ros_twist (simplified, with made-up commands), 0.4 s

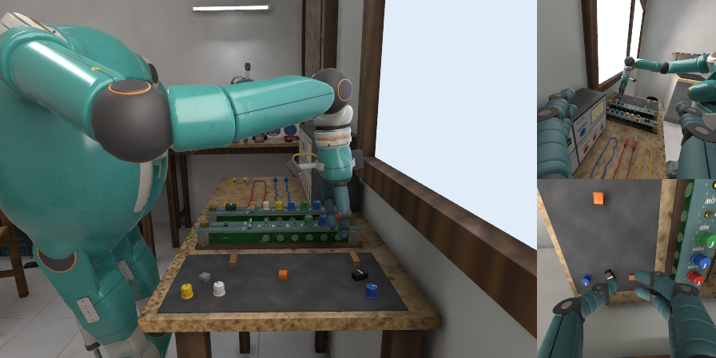R 546 -265 87, 12 2 -99, 1 100 2, 21, tips 0 -19 145, 12 19 146, -12 19 146. L 368 293 339, 29 -96 -7, -96 -29 4, 126, tips 0 75 145, 12 -74 147, -12 -74 147. Base. Camera 425 -809 314, -1 97 -25, 100 1 -2

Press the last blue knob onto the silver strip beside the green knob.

right_twist: {linear: {x: 0.076, y: -0.185, z: -0.036}, angular: {x: -0.05, y: -0.20, z: 0.28}}
right_gripper: {position: 0.021}
right_thumb: {thumb_x: 0.000, thumb_y: 0.000, thumb_z: 0.000}
right_index: {index_x: 0.000, index_y: 0.000, index_z: 0.000}
right_middle: {middle_x: 0.000, middle_y: 0.000, middle_z: 0.000}
left_twist: {linear: {x: 0.000, y: 0.000, z: 0.000}, angular: {x: 0.00, y: 0.00, z: 0.00}}
left_gripper: {position: 0.126}
left_thumb: {thumb_x: 0.000, thumb_y: 0.000, thumb_z: 0.000}
left_index: {index_x: 0.000, index_y: 0.000, index_z: 0.000}
left_middle: {middle_x: 0.000, middle_y: 0.000, middle_z: 0.000}
cmd_vel: {linear: {x: 0.000, y: 0.000}, angular: {z: 0.000}}
